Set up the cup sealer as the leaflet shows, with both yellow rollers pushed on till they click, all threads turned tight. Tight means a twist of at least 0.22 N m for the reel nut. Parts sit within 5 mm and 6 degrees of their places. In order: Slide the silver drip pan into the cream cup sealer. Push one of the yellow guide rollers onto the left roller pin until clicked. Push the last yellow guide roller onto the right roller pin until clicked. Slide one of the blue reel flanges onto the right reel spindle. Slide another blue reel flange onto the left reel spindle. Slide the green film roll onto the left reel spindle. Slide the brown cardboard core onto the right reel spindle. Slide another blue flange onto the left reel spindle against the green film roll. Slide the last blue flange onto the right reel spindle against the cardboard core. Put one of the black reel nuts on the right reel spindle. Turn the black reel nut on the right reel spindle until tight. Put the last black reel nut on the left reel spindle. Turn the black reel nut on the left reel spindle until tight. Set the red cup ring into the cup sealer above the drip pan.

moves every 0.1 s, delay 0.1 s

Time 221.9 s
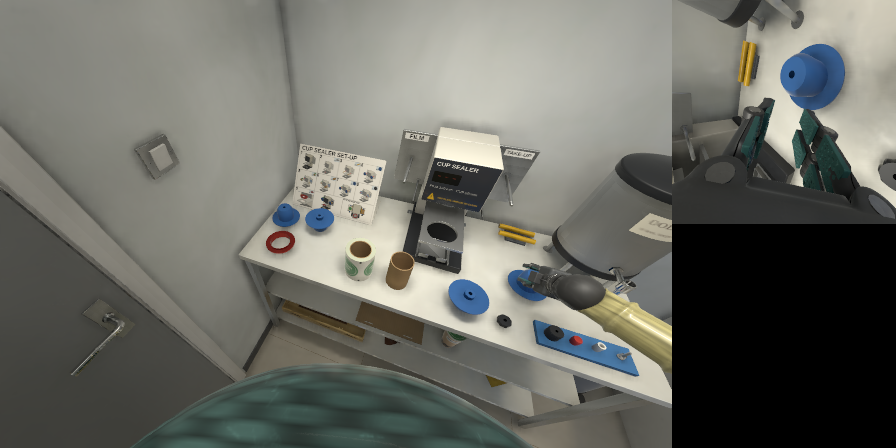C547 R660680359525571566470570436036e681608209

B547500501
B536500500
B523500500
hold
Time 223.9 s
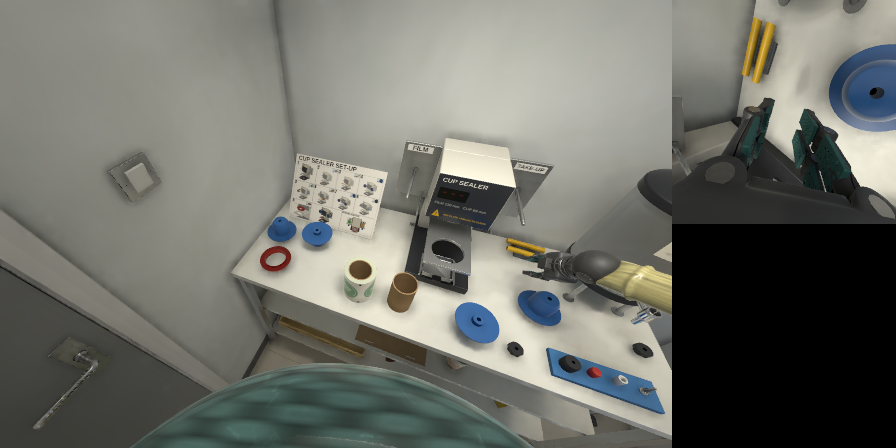C547 R669680370510584553475553419036e684571236

R513501520491498500500e493470543
R514502521491500499500e490473547
R515504522491501499500
R517507527489503499500
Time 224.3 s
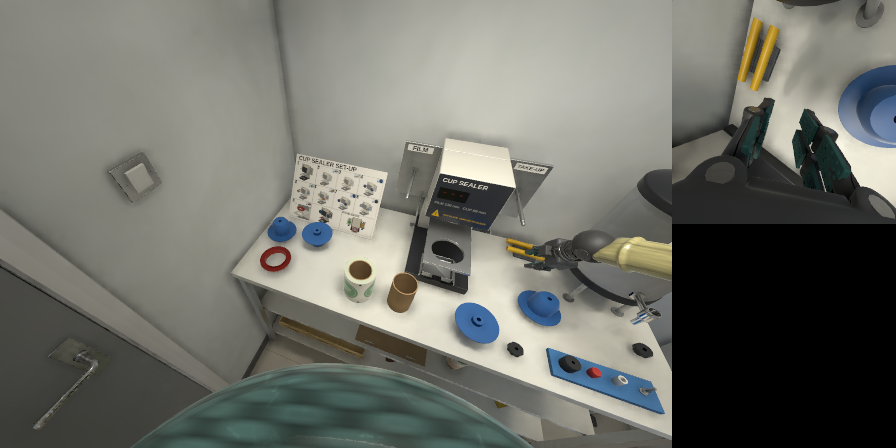C547 R675682378510590542475543413036e680559257

R520510534487506499500
R520513537486507500500
R519514535487507502500
R519514532488507504500
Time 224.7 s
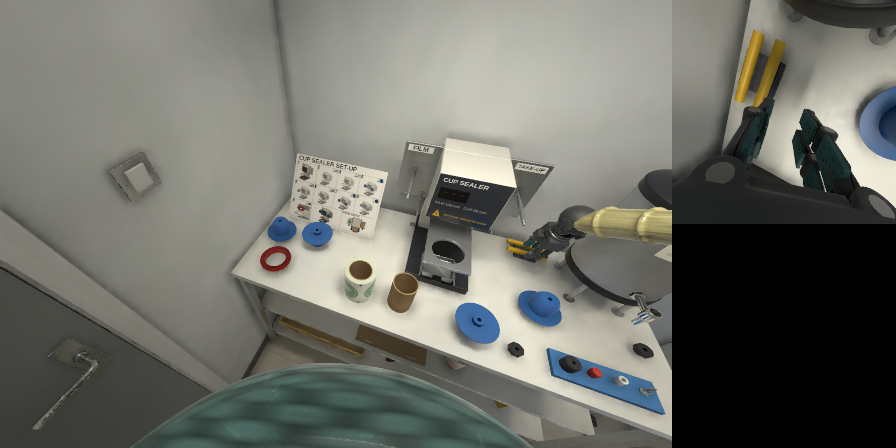C547 R685687393512597522467525409036e670558285

R518515528488505505500
R515516525489503506500
R511515521491502506500
R508513515494501505500
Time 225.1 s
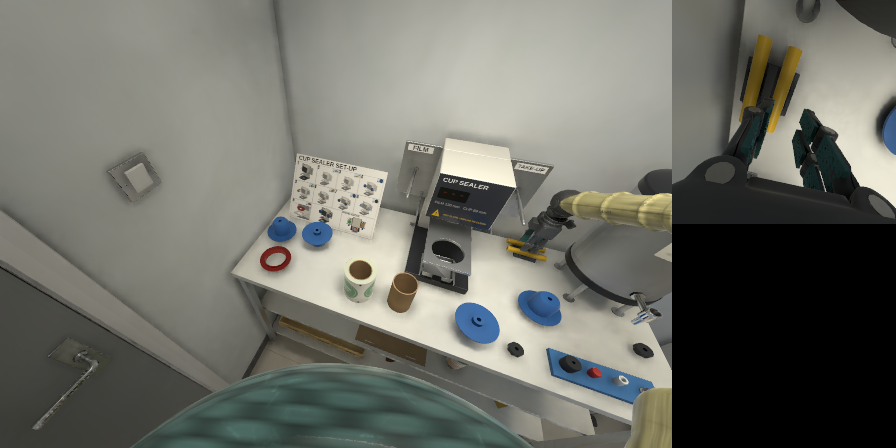C547 R691695405503600504460505408036e660573304

R504509509496501503500
R503505505498500501500
R501502503
hold
